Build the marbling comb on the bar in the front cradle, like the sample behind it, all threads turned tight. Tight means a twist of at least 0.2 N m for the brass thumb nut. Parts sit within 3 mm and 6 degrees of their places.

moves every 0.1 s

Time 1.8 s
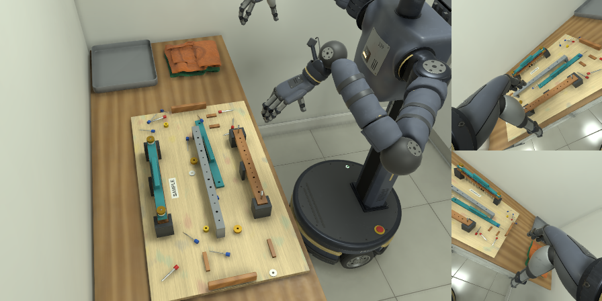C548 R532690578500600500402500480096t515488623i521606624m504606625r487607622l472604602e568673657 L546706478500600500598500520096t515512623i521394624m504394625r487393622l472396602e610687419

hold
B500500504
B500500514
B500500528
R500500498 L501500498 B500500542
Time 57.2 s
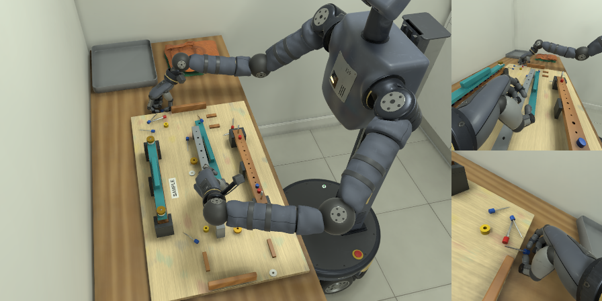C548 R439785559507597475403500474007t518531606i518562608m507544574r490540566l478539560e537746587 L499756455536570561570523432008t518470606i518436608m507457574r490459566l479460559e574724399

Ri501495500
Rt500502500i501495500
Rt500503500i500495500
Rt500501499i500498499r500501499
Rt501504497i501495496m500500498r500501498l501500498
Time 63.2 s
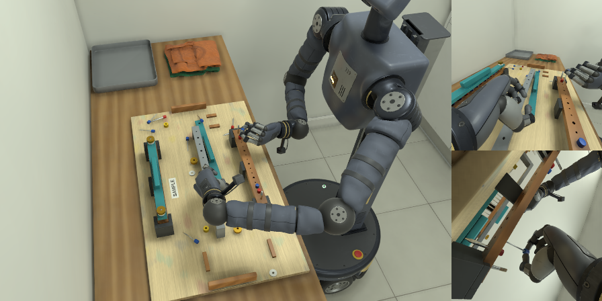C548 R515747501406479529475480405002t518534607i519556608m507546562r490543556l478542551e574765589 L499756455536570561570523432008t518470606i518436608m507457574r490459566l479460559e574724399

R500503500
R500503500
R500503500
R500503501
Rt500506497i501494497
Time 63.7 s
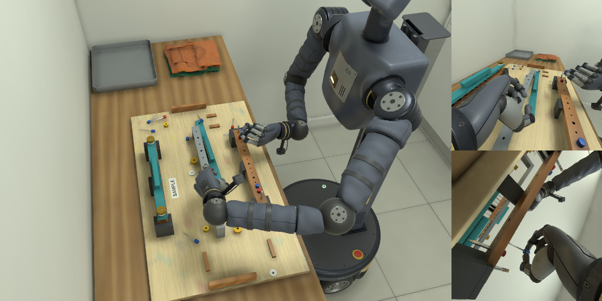C548 R515748501406479529475480405002t517534607i519556608m507546562r490543556l478542551e574764589 L499756455536570561570523432008t518470606i518436608m507457574r490459566l479460559e574724399

R500502500500500500500t501507496i501493496
Rt501508496i501492495
Rt502509496i502491495
R500502500t502510495i502490494
Rt502511495i502489494
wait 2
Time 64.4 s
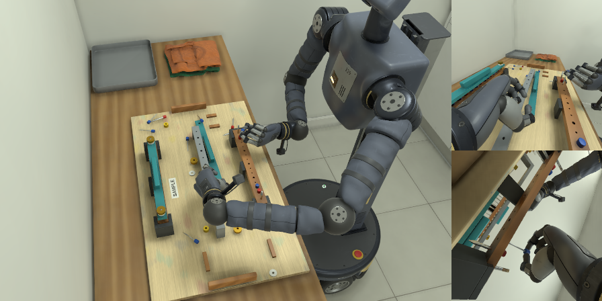C548 R515748501407479529475479405001t517535606i519556608m507546562r490543556l478542551e575764589 L499756455536570561570523432008t518470606i518436608m507457574r490459566l479460559e574724399

R500499500
R500496500
R500494500t502509496i502491495
R500493500t501505497i501494496
Rt501504498i501495497
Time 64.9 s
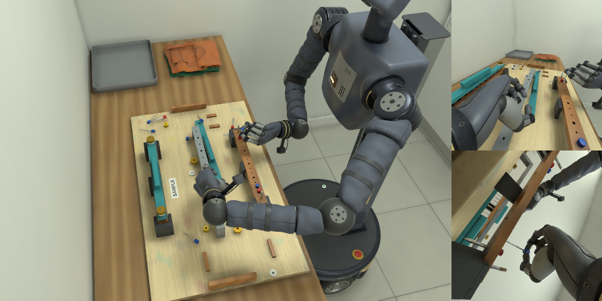C548 R515746501406479529475480405001t517535606i519556608m507546562r490543556l478542551e575765589 L499756455536570561570523432008t518470606i518436608m507457574r490459566l479460559e574724399

R500500500
R500503500
hold
hold
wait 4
R500501501502500501500
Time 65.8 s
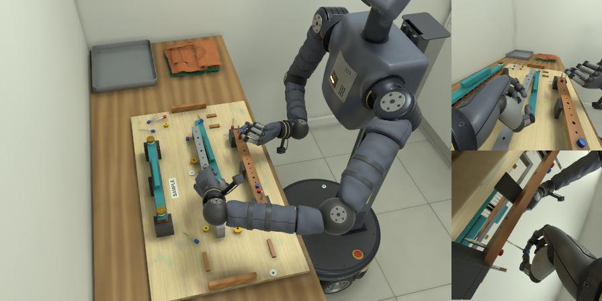C548 R515747501406479529475480405002t518534606i519556608m507546562r490543556l478542551e575765589 L499756455536570561570523432008t518470606i518436608m507457574r490459566l479460559e574724399

R500502502504500501500
R500502501
R500502500501500500500
R500503500
R501503500
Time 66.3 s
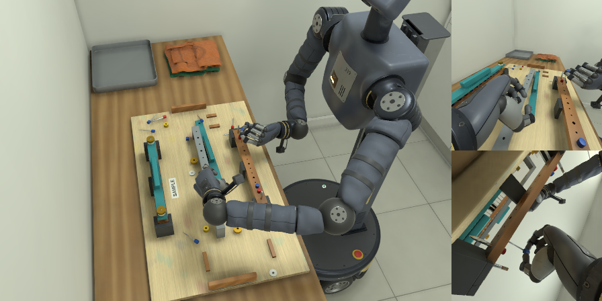C548 R515748501407477528476483405002t518534606i519556608m507546562r490543556l478542551e574764590 L499756455536570561570523432008t518470606i518436608m507457574r490459566l479460559e574724399

R501503500
R500503500
hold
hold
R500500500
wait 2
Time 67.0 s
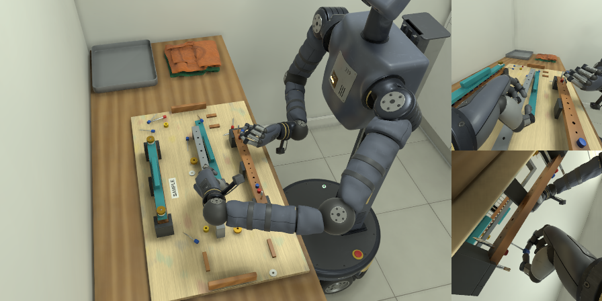C548 R515749501407477528476483405002t518534606i519556608m507546562r490543556l478542551e575764590 L499756455536570561570523432008t518470606i518436608m507457574r490459566l479460559e574724399

R500507500e497499500
R500514500
R500517500
R500517500
R501513500
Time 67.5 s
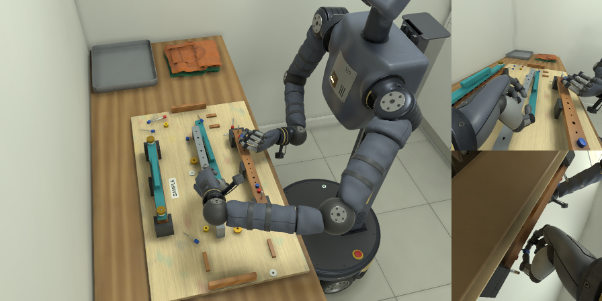C548 R515755501407477528476483405002t518534606i519556608m507546562r490543556l478542551e574764590 L499756455536570561570523432008t518470606i518436608m507457574r490459566l479460559e574723399

R501509500
R500505500
hold
hold
hold
Rt500503499i500497499
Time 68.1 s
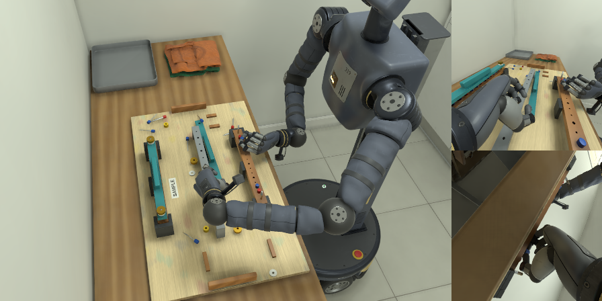C548 R515758501407477528476483405002t518534606i519556608m507546562r490543556l478542551e575764590 L499756455536570561570523432008t518470606i518436608m507457574r490459566l479460559e574724399

Rt499500500i500499500
Rt500498500i500501500
Rt500497500i500503500
Rt500496499i500504499
Rt500496500i499506499m500499503r500499502l500499501
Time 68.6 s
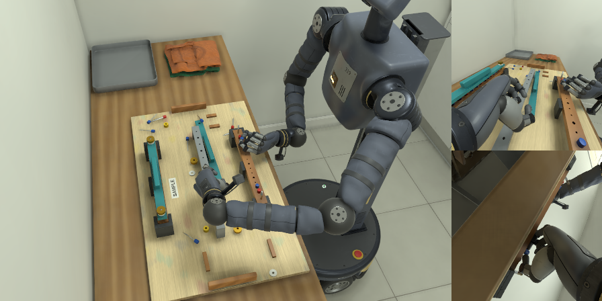C548 R515758501407477528476483405006t517531606i519559608m507546562r490543556l478542551e575764590 L499756455536570561570523432008t518470606i518436608m507457574r490459566l479460559e574723399

Rt500499500m500498507r500496504l501497503
Rm500498507r500499505l500499504
Rm500499507r500499503l500499503
Rm500500505r500501505l501499506
Rm500500504
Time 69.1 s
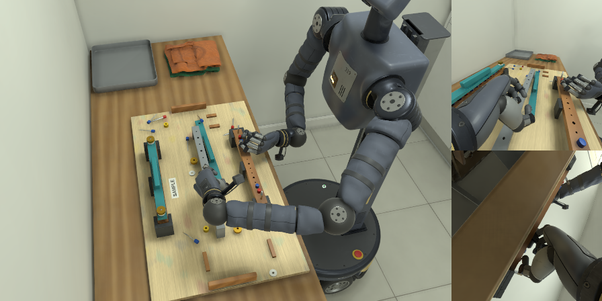C548 R515758501407477528476483405009t517530606i518564608m507543572r490541561l478539556e575764590 L499756455536570561570523432008t518470606i518436608m507457574r490459566l479460559e574723399

hold
Rr500500502
R500497500 L500497500t500503500i500497500
R500493500r500499501 L500492500
R500480501r500499501 L500481498499498500500
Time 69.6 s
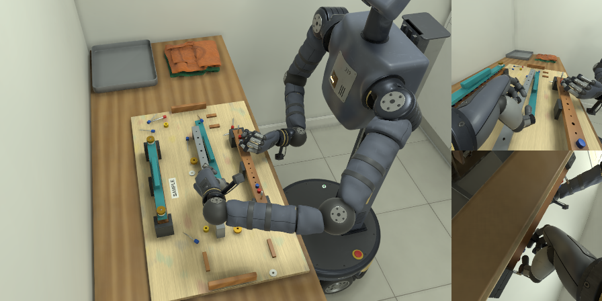C548 R515757501407477528476483405009t517530606i518564608m507543574r490541565l479539559e575764590 L499755455536570561570523432012t518472606i518434608m507457574r490459566l479460559e575723399

R500464501 L499467494498496500500e505483487
R498463499502501494500 L496465486496490499500e510478481
R495479496505502484500e503505486 L493476477492482497500
R492493493507502476500e503506479 L492491470490476497500
R490499492507501473500e499505473 L491501468489474497500
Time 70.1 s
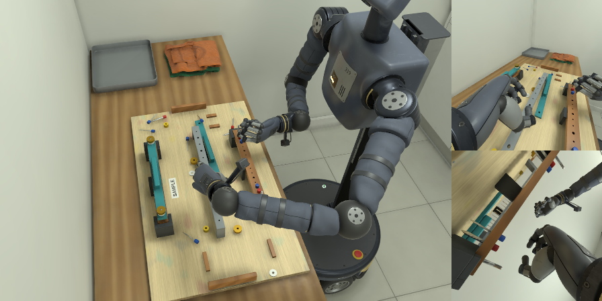C548 R513745500405495529471495405009t517530606i518564608m507543574r490540566l479539559e575766585 L496742445523576560585514449013t518473606i518433608m507457574r490459566l479460559e582713389

R489501493505499472500e493504470 L490507469489475497500
R488501493503498471500e487502468 L489510470489475497500
R487500493500497471500e480498468 L490512470489475496500
R488500492498496471500e466491477 L490512470489474497500
R488501493495496472500e453483489 L490513470488474497500
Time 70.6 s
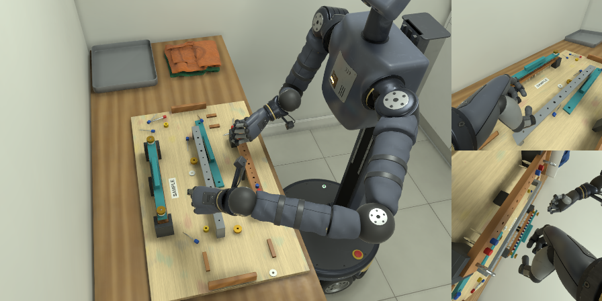C548 R507747496413543526477513403009t517530606i518564608m507543574r490540566l479539559e566765569 L490748428502587550600502493013t518473606i518433608m507457574r490459566l479460559e591705383

R487501494492495472500e450479500 L489514470488475497500
R486502495490495473500e457479508 L489517471489475497500
R486502495487495474500e472484509 L489522471489474497500
R487502495485495476500e481487514 L490530474490477497500
R487502496483495477500e490493514 L492538479492482498500
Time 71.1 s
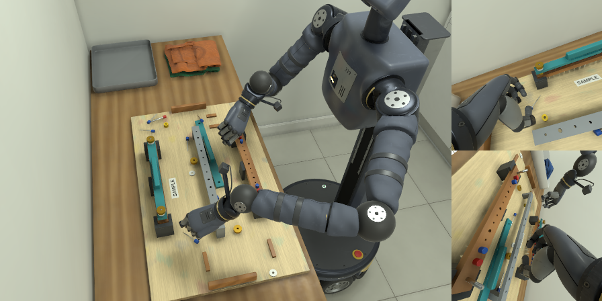C548 R501749492439579510489504401009t517530606i518564608m507543574r490540566l479539559e547756572 L485757413490595531594499534013t518473606i518433608m507457574r490459566l479460559e589704383

R486503496480495479500 L495540486494488498500
R486504496478495480500 L498533494497494499500
R487505496477496482500 L500522499
R488504497477497484500 L501513500
R489505497476498485500 L500507500
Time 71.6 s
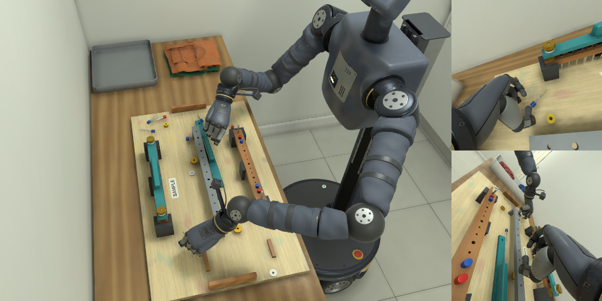C548 R495751489472592473493470405009t517530606i518564608m507543574r490540566l479539559e550757576 L483774408488597523588500547013t518473606i518433608m507457574r490459566l479460559e586710386

R488505497475499486500e518510495
R489506497477500488500e515509495
R492505497482500491500e508504503
R496503498489500495500e503501506
R498501500495500498500e501500504
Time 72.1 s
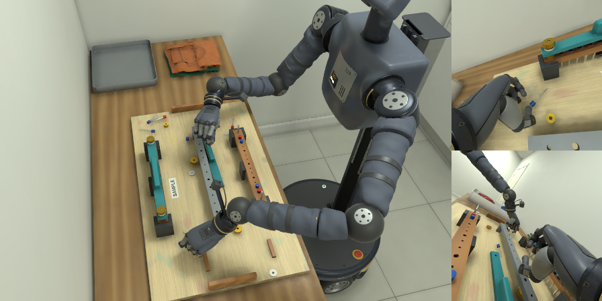C548 R490753486492578438483437424009t517530606i518564608m507543574r490540566l479539559e555760577 L483775408488597523588500547013t518473606i518433608m507457574r490459566l479460559e586711386

hold
hold
hold
hold
L499505503
L498510506
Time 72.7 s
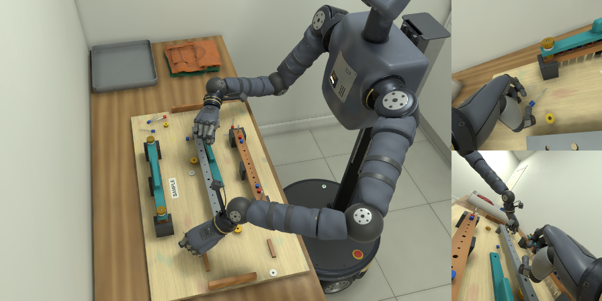C548 R490753486492577437483437425009t517530606i518564608m507543574r490540566l479539559e555760577 L482777409488597523588500547013t518473606i518433608m507457574r490459566l479460559e586711386

L497512507
L497510504
L499508502
L500506501
hold
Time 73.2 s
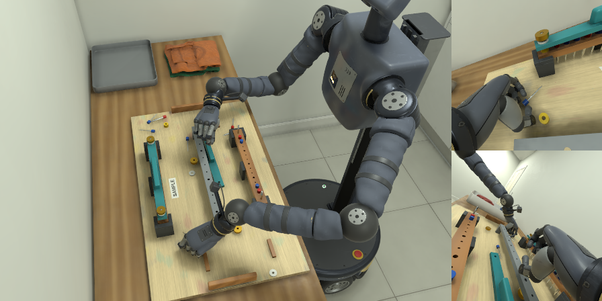C548 R490753486492577437483437424009t517530606i518564608m507543574r490540566l479539559e555760577 L481781411488597523588500547013t518473606i518433608m507457574r490459566l479460559e584714388

L500501500
hold
Li499500500
Lt500496500i500504500
Lt500495500i500505500
hold
Li501505500
Li501505500
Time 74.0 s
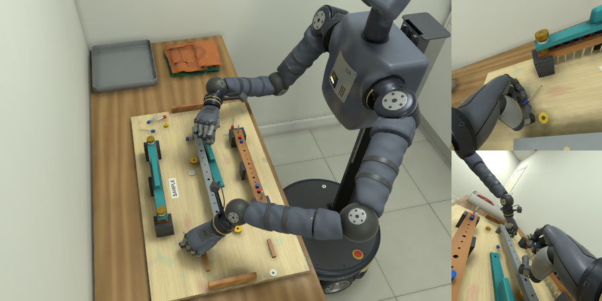C548 R490753486492577437483437424009t517530606i518564608m507543574r490540566l479539559e555760577 L482781411488597523588500547006t518469606i518438608m507457574r490459566l479460559e584714388

Lt500498500i501505500
Lt500497500i501505500
Lt499496500i500505500
Lt500499499i500502499
Lt501495497i501505496m500500498r500500498l500500499
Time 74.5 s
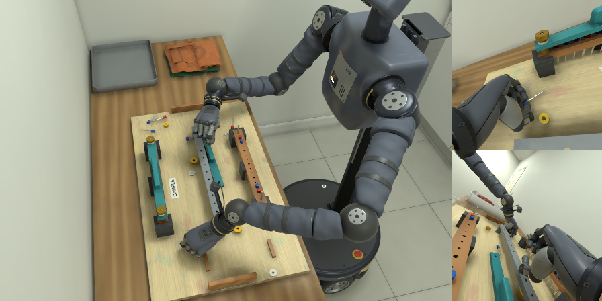C548 R490753486492577437483437424009t517530606i518564608m507543574r490540566l479539559e555760577 L481781411488597523588500547002t517467607i519443609m507457574r490459566l479460559e584714388

Lt502491495i502508494m500500497r500500497l500500497
Lt501492496m500500497
L500499500t500497498i500504498m500500497r500500497
L500495500t500498499i500503499m500500497r500500497l501499498
L500491500m500500497l501499498
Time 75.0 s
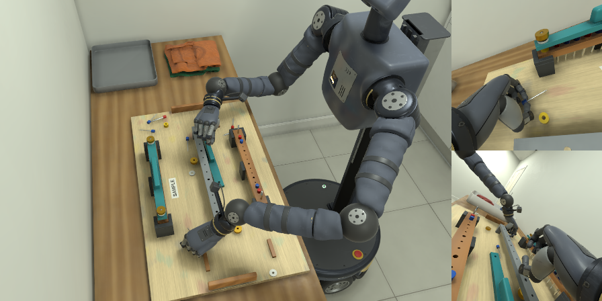C548 R490753486492577437483437424009t517530606i518564608m507543574r490540566l479539559e555760577 L482781410488597523588500547000t518465605i519443607m507457570r490460562l479460556e584714388

L500487500m500500497r500500497l500499498
L500486501m500500497l500500498
L500491501m500500497r500500497l500500498
L500497500
Lm500500497r499499498l500499498
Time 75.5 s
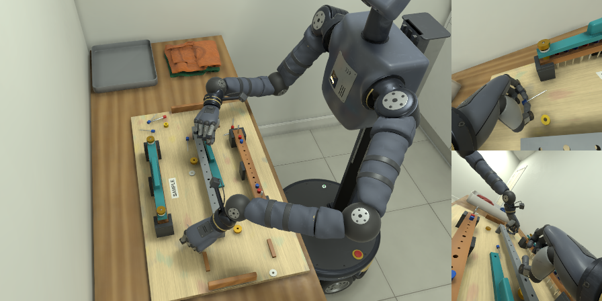C548 R490753486492577437483437424009t517530606i518564608m507543574r490540566l479539559e555760577 L482776411488597523588500547001t518465606i519443608m507456566r491460559l479459553e585712387

hold
hold
L500495500m500498499r500499499
L501488501499501500500
L505475506495503499500
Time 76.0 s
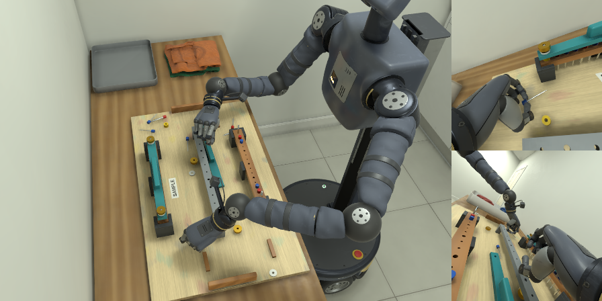C548 R490753486492577437483437424009t517530606i518564608m507543574r490540566l479539559e555760577 L482774410488597523588500547001t518465606i519443608m507455563r490458557l478458551e585711387

L511465513489506498500
L518464521482509498500i500505498r500499499
L523470527478512497500t501497498i501506497
L525477528476513496500t501495497i501507496e493486500
L526481529475513496500t501494497e488487503
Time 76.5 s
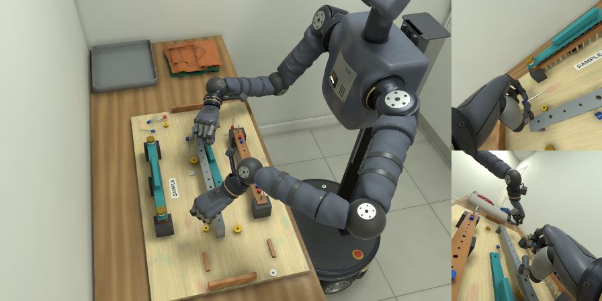C548 R490753486492577437483437424009t517530606i518564608m507543574r490540566l479539559e555760577 L490758419493600496595508532001t518465606i519444608m507455563r490457556l478458551e584704385

L526483529475513496500t501493496i502508495
L526485529476513496500t501492496i502509495
L526486529476512496500
L526486529475512496500t501490496i501511495
L526486528475513496500
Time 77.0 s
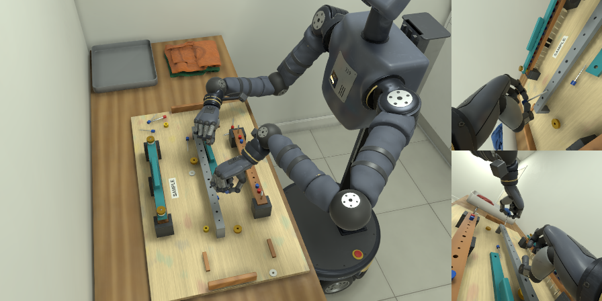C548 R490753486492577437483437424009t517530606i518564608m507543574r490540566l479539559e555760577 L505748434493586450600509502001t518465605i520444607m507455563r490457556l478458551e575700389

L526487528475513496500e471491519
L526488528475512496500
L524488528476512496500
L521492530477512495500e462481536
Re500500500 L519497531477512496500e453449552
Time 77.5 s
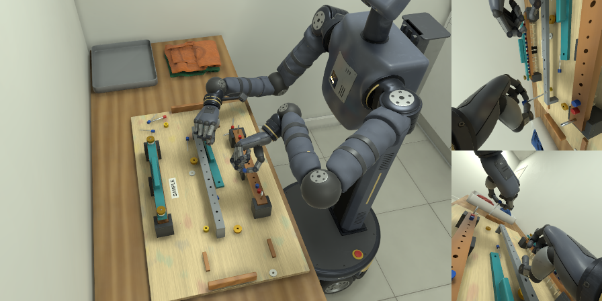C548 R490753486492577437483437424009t517530606i518564608m507543574r490540566l479539559e555760577 L518741448482557420597497476001t517465606i519445608m507455563r490457556l478458551e558695403

L518506525479511497500e456440564
L518516517482508497500e465452567
L516521507490504498500e479480548
L512520498e491501523
L507517496t502491496i501509495e497509506
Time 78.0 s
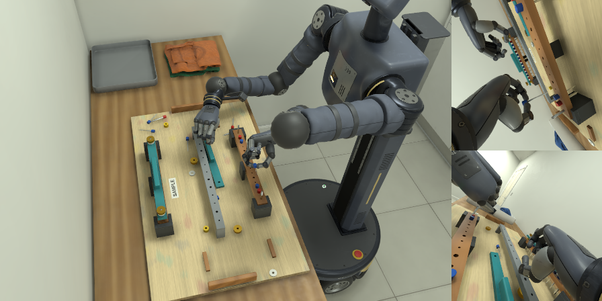C548 R490753486492577437483437425009t517530606i518564608m507543574r490540566l479539559e555760577 L526747455473536411593486466001t517465606i519445608m507455563r490457556l478458551e542677429

L502510498t502495498i501506497e499507502
L500504501t501496498i500504497e499502501
Lt501496498e500501501
hold
Li501505498
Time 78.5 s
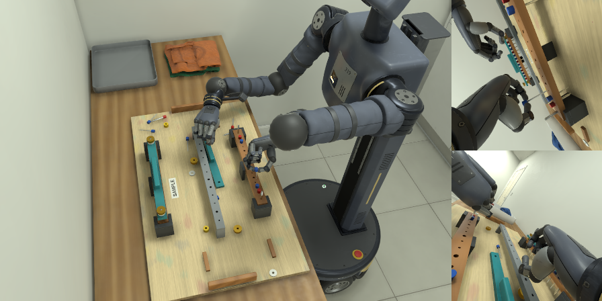C548 R490753486492577437483437425009t517530606i518564608m507543574r490540566l479539559e555760577 L527750455473536411593486466001t518466606i519444608m507455563r490457556l478458551e541679430

L500500499
hold
hold
L500501499497500504500e494489522
L500502497494500507500e490481541
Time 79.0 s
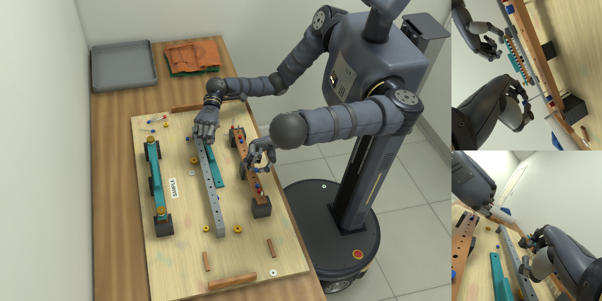C548 R490753486492577437483437424009t517530606i518564608m507543574r490540566l479539559e555760577 L527750455473536411593486466001t518466606i519444608m507455563r490457556l478458551e540677433

L500500499495500506500t501495498i501505497
Le498497512
hold
hold
hold
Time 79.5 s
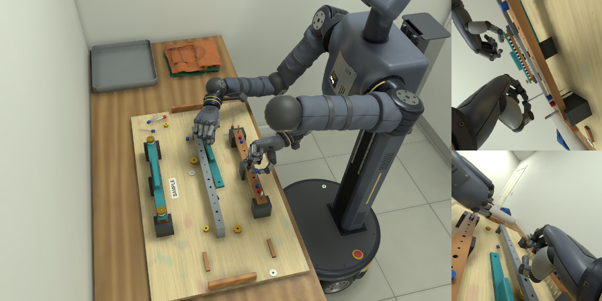C548 R490753486492577437483437424009t517530606i518564608m507543574r490540566l479539559e555760577 L527750454471529409594491467001t518466606i519444608m507455563r490457556l478458551e539674442

hold
hold
hold
hold
L499500500501500501500
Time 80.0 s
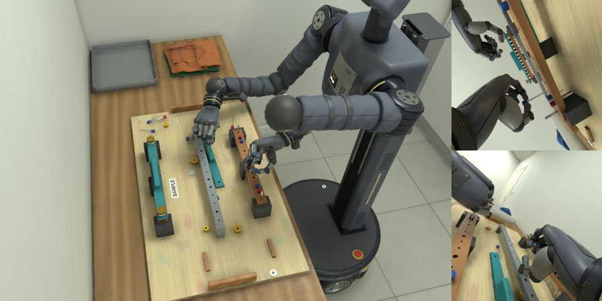C548 R490753486492577437483437424009t517530606i518564608m507543574r490540566l479539559e555760577 L527750454471529409594491467001t518466606i519444608m507455563r490457556l478458551e539674442

L499501501
L500502501
L501503500
L500504500
L500504500
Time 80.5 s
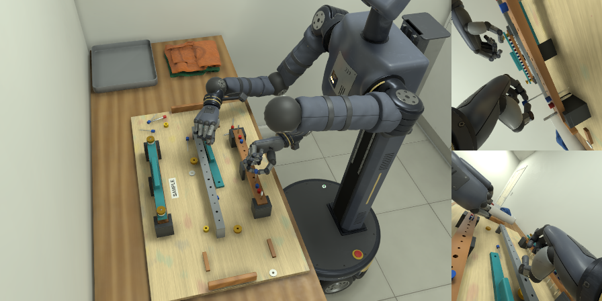C548 R490753486492577437483437424009t517530606i518564608m507543574r490540566l479539559e555760577 L526751454471530409594492467001t518466606i519444608m507455563r490457556l478458551e538675442

L500503500
hold
hold
hold
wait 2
L500508500e498503505
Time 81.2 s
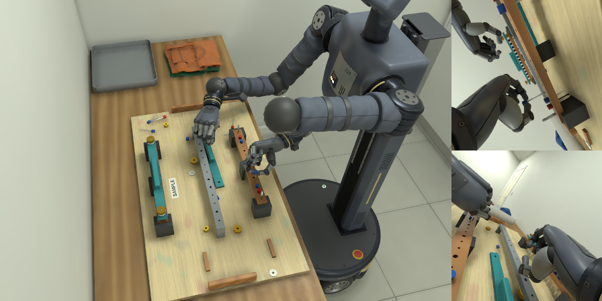C548 R490753486492577437483437424009t517530606i518564608m507543574r490540566l479539559e555760577 L526752454471530409594492467001t518466606i519444608m507455563r490457556l478458551e538676442

L500515500e497510505
L500519500
L500519500
L500515500
L500510500
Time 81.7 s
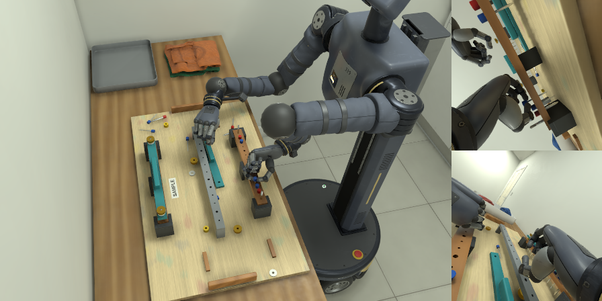C548 R490753486492577437483437424009t517530606i518564608m507543574r490540566l479539559e555760577 L526761454471530409594492467001t518466606i519444608m507455563r490457556l478458551e537683444

L500505500
L500502500
hold
hold
Lt501496498i500503499
Lt500499499i500501499
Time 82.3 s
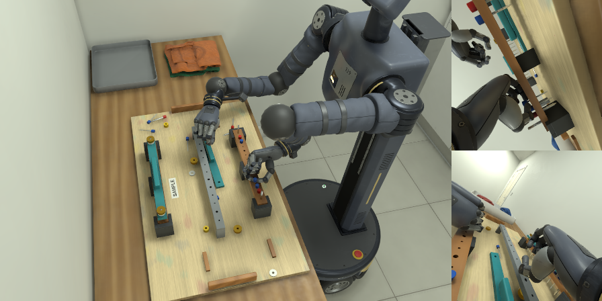C548 R490753486492577437483437424009t517530606i518564608m507543574r490540566l479539559e555760577 L526762454470530409594492467002t518466606i519444608m507455563r490457556l478458551e537685445

Lt500501500i500499500
Lt500503500i500498500
Lt500504502i500497500
Lt500505501i500496500
Lt500503500i499494500m500501505r500500503l500501501
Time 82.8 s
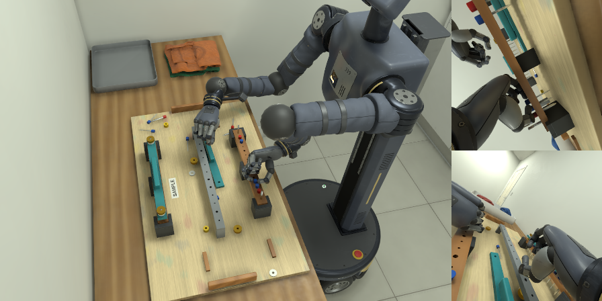C548 R490753486492577437483437424009t517530606i518564608m507543574r490540566l479539559e555760577 L526762454470530409594492467008t517470608i519441608m507455563r490457556l478458551e537684444

Lt500500499m500502507r500501504l500502505
Lm500502507r500502507l500501504
Lm499500506r500501504l500501503
Lm499500505r500499503l500500502
Lr500500502
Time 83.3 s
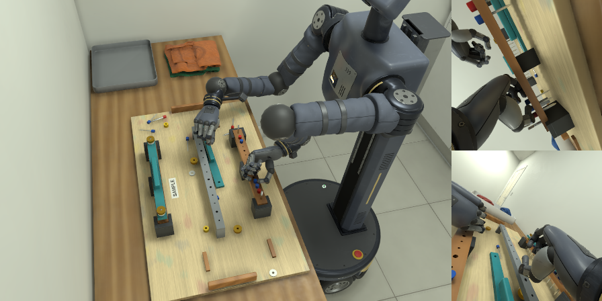C548 R490753486492577437483437424009t517530606i518564608m507543574r490540566l479539559e555760577 L526762454471530409594492467009t517470607i518436608m506456572r490459562l478460556e537684444

Lm500500502l501500502
R501499500t500501500 L500499500r500500502
R501495502501497501500t500503499i500497499r500500499 L500495500r500500502l500500502
R502492506502493503500t500502500i500498500r500500501 L499491499501500499500l500500502
R505491513504485505500t500504499i500497499r500500499 L490488497507500496500r500501501e506480476
R507494520507477507500t500500501i500499501r500500501 L479487494513500493500e514475453
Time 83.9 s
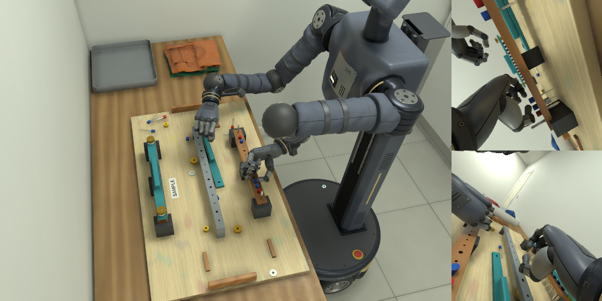C548 R492751489496579439495439421005t517532606i518562607m507543574r490540566l479539559e551757579 L525759454471534411594491466009t517470607i518436608m506457574r490459566l478460559e538680440

R507498523508473508500t500502499i500497499r500500499 L473490487519500490500e526478431
R508502523508472509500t500498500i500500501r500500501 L473495480524501488500e539485420
R509504523508472509500t500499500 L481496475525501488500e550495418
R510506523509472508500 L490497474525501488500e558504424
R509508523509472508500i500501500 L495498475526501488500e562510435
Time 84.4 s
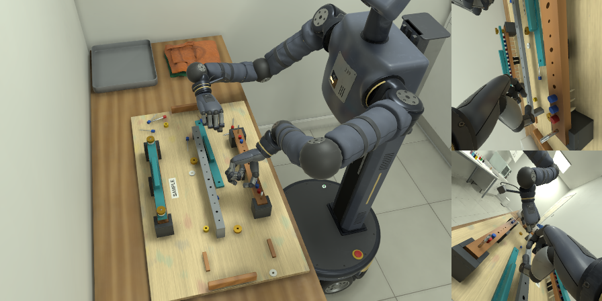C548 R496752502510588453544454423005t517532606i518561608m507543574r490540567l479539559e538747583 L514758445483572433591486461009t517470607i518436608m506457574r490460566l479460559e560674402

R509508523508472509500 L495498476525501488500e559508449
R509509523508473509500e482480503 L492499476525501487500
R509509523509473509500e480474511 L488499478525501487500
R509509523509473508500e479469515 L485499479525500487500e526499486
R509510523508473508500e481469514 L483499479525500487500e518510490
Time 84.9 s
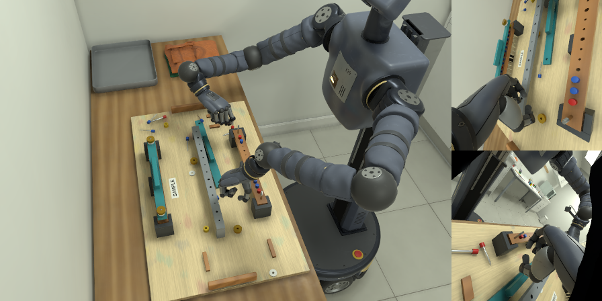C548 R501756513513595471580473447005t517532606i518562608m507543574r490540567l479539559e528735587 L511758435500595468588485454009t517470607i518436608m506457574r490460566l479460559e583675385

R509511523508473508500e484470512 L482500478526500488500e511522492
R510512522508473509500e486470511 L482501477526500488500e503526496
R511514522508473509500e487471509 L483501478525501487500
R511517523508473508500e489473507 L484501480524501488500
R509520521508476507500e491478504 L486501485521501491500
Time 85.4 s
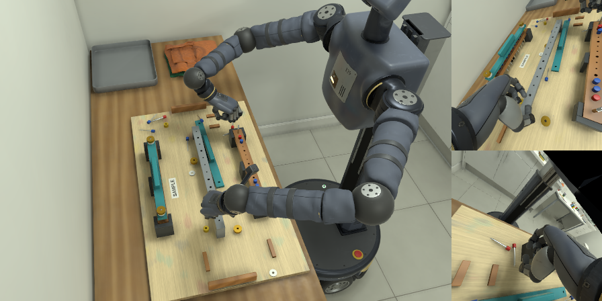C548 R506765528505600493600494496006t517532606i518562608m507543574r490540567l479539559e520719593 L501758423525595517584488447009t517470607i518436608m506457574r490460566l479460559e583688384

R507521517506481506500e493482503 L490501489515501493500
R505516510504488503500e496489501 L495500494508500496500
R503509505502495501500e498494500
R501504501e499497500
hold
